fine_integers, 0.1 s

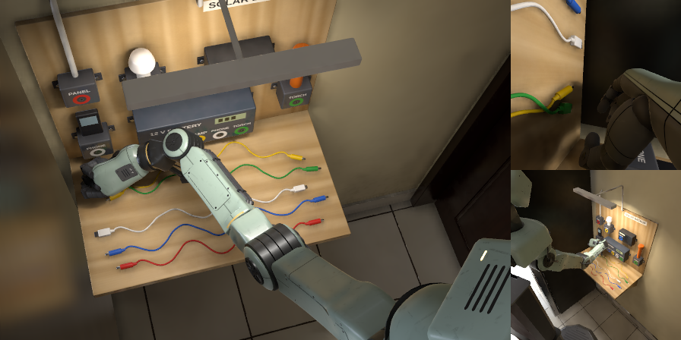R 832 86 953, 75 11 -65, -14 99 2, 23, tips 22 27 129, 22 86 130, 8 52 90, -13 48 80. Base. Camera 134 317 2405, 29 -32 -90, -64 -76 7
83210,8564,95319,-1466,22773,894,2305,2187,2695,12855,2235,8598,13045,782,5221,8962,-1318,4844,7979,0,0,0

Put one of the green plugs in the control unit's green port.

83371,8584,94923,-1675,22636,936,2319,2189,2676,12855,2188,8609,13033,778,5248,9030,-1316,4843,7989,5,0,5
